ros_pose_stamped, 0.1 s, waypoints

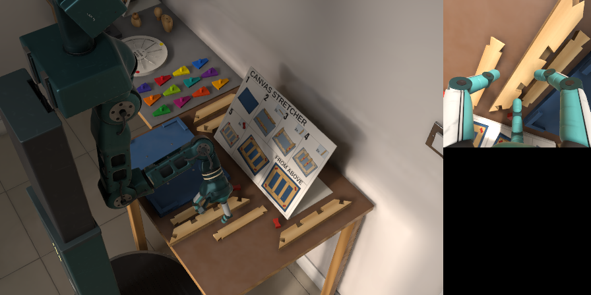R 296 -100 41, 0 0 -100, -1 100 0, 69, tips 0 -43 152, 37 21 152, -37 21 152. Base. Camera -227 -881 1457, 37 53 -76, 82 -57 0
pose: {position: {x: 0.2964, y: -0.1000, z: 0.0410}, orientation: {x: -0.003, y: 1.000, z: -0.002, w: 0.000}}
gripper: {position: 0.0693}
thumb: {thumb_x: 0.0000, thumb_y: -0.0434, thumb_z: 0.1522}
index: {index_x: 0.0370, index_y: 0.0214, index_z: 0.1522}
middle: {middle_x: -0.0370, middle_y: 0.0214, middle_z: 0.1522}
base: {forward: 0.0000, left: 0.0000, turn_left: 0.000}

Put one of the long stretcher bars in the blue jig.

pose: {position: {x: 0.3034, y: -0.0940, z: 0.0411}, orientation: {x: 0.002, y: 0.999, z: 0.038, w: 0.003}}
gripper: {position: 0.0736}
thumb: {thumb_x: 0.0000, thumb_y: -0.0454, thumb_z: 0.1522}
index: {index_x: 0.0390, index_y: 0.0224, index_z: 0.1522}
middle: {middle_x: -0.0390, middle_y: 0.0224, middle_z: 0.1522}
